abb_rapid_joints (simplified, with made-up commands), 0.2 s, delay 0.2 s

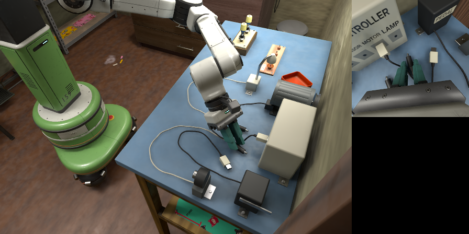R joints -34 75 88 89 -55 -57 148, 945 -177 21, 56 -29 -77, -47 -88 -1, 19. Torso joints 364. Base. Camera 983 -599 621, -31 57 -76, 91 41 -6
MoveAbsJ [-34.1,75.0,88.4,89.0,-54.8,-56.8,147.8], v10, fine, tool0;
g_MoveTo 18.7;
Set_torso [364.3];
Set_base [0.0,0.0,0.0];

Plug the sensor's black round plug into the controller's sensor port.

MoveAbsJ [-34.0,74.8,88.6,88.9,-54.9,-56.8,147.6], v20, fine, tool0;
g_MoveTo 0.0;
Set_base [0.1,-0.1,0.0];
